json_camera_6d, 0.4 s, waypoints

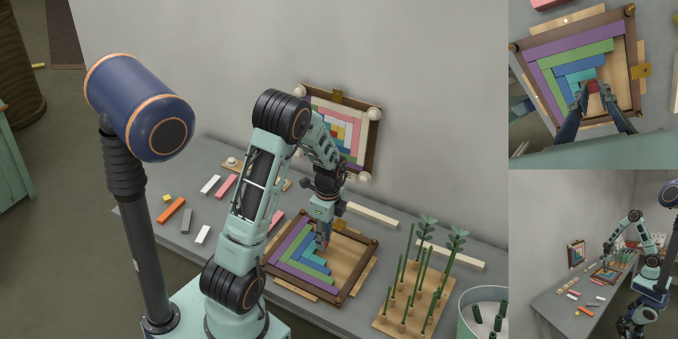R 197 201 1517, 3 76 65, 54 -56 63, 22. Base. Camera 1205, -3 -76 -65
{"arm": {"position": [0.197, 0.201, 1.517], "rotation": [-0.843, -0.332, 0.424, 0.538, -0.556, 0.634], "gripper": 0.022}, "base": [0.000, 0.000, 0.000]}

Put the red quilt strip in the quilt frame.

{"arm": {"position": [0.194, 0.215, 1.531], "rotation": [-0.839, -0.339, 0.425, 0.543, -0.556, 0.629], "gripper": 0.014}, "base": [0.000, 0.000, 0.000]}
